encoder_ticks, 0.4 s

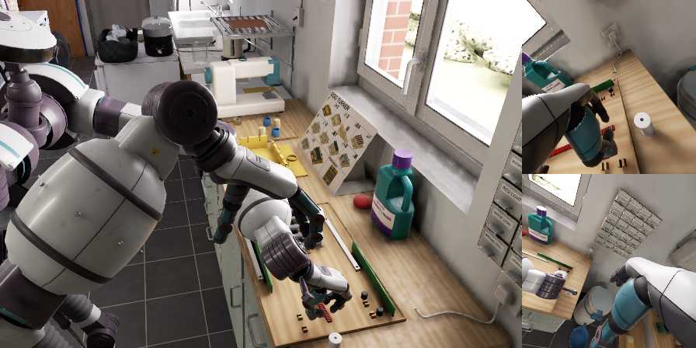R joints 98 72 -46 112 78 -94 34, 621 -424 480, 0 0 -100, 100 0 0, 119, tips 21 -14 152, 30 130 154, 6 130 155. L joints 94 -3 -95 67 43 -86 99, 792 -224 52, 0 0 -100, -91 -41 0, 7, tips 24 -39 133, 26 -77 136, 9 -54 93. Torso joints 520. Base. Camera 587 -963 922, 4 85 -52, 100 -4 1
3162,2872,1528,3317,2939,976,2431,119,21,-14,152,30,130,154,6,130,155,3122,2014,972,2811,2535,1065,3180,7,24,-39,133,26,-77,136,9,-54,93,520,0,0,2048

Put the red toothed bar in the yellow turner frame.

3160,2873,1527,3318,2939,978,2431,119,21,-13,152,30,130,154,6,130,155,3082,2024,999,2790,2487,1099,3128,7,24,-38,133,26,-78,136,9,-55,93,521,0,0,2048
